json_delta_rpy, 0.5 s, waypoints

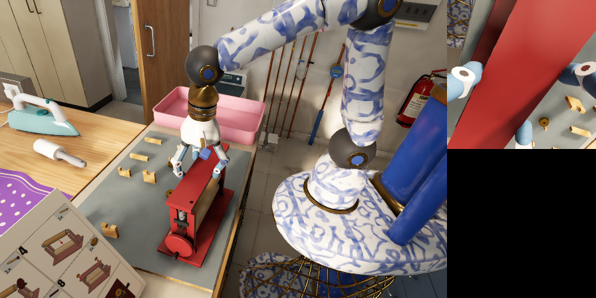R 455 36 206, 3 -2 -100, 91 -40 3, 71, tips 0 -45 147, 37 22 147, -36 23 146. Base. Camera 454 512 621, -9 -80 -60, -100 6 8

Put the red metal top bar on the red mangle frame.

{"arm": {"position": {"x": 0.4, "y": 0.1, "z": -8.7}, "rotation": {"roll": 0.0, "pitch": 0.1, "yaw": 0.0}, "grip": 0.40, "thumb": {"thumb_x": 0.0, "thumb_y": 26.1, "thumb_z": -6.6}, "index": {"index_x": -9.7, "index_y": -17.7, "index_z": -3.9}, "middle": {"middle_x": 9.2, "middle_y": -17.6, "middle_z": -3.9}}}
